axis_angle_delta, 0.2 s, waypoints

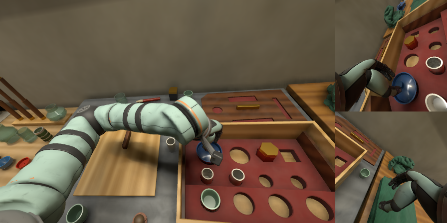R 520 -362 172, 0 -1 -100, 100 0 0, 46, tips 13 10 104, 18 69 105, 3 69 105. L 484 62 91, -1 0 -100, -94 35 1, 27, tips 13 -20 105, 18 -59 105, 3 -60 105. Base. Head 25 28. Camera 234 38 465, 62 38 -69, 41 -90 -13

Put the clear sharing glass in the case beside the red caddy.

right position: 0.0 0.0 0.0; rotation: -0.72 0.70 -0.01 0.1; thumb: 0.0 0.0 0.0; index: 0.0 0.0 0.0; middle: 0.0 0.0 0.0
left position: 0.3 1.0 3.5; rotation: 0.26 0.96 -0.07 0.1; gripper: 3.5; thumb: 0.0 0.5 0.0; index: 0.0 -0.5 0.0; middle: 0.0 -0.5 0.0
base: 0.0 0.0 0.0
